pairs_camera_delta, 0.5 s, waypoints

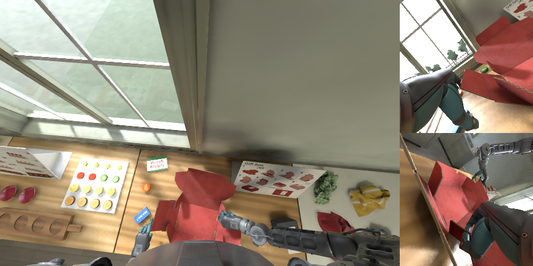R 140 464 774, -16 -7 99, -98 10 -15, 0, tips 19 35 106, 19 50 107, 7 45 63, -10 43 55. L -270 529 741, 3 -6 100, -8 99 6, 51, tips 15 -1 124, 15 -92 125, 6 -43 74, -10 -40 66. Base. Head 0 69. Camera 964, 0 -36 -93

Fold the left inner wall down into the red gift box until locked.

R: position x=+1 y=+1 z=+2 rotation rx=+0.2 ry=+0.3 rz=-0.2 grip=+1 thumb thumb_x=-1 thumb_y=+16 thumb_z=-10 index index_x=+4 index_y=-17 index_z=-14 middle middle_x=+0 middle_y=+0 middle_z=+1 ring ring_x=+0 ring_y=+0 ring_z=+0 | L: position x=+44 y=+8 z=-16 rotation rx=+8.0 ry=+6.1 rz=+11.6 grip=-1 thumb thumb_x=+0 thumb_y=+0 thumb_z=+0 index index_x=+1 index_y=+0 index_z=-1 middle middle_x=+0 middle_y=+0 middle_z=+0 ring ring_x=+0 ring_y=+0 ring_z=+0 | base forward=+0 left=+0 turn_left=+0.0 | head pan=+0.1 tilt=-0.9
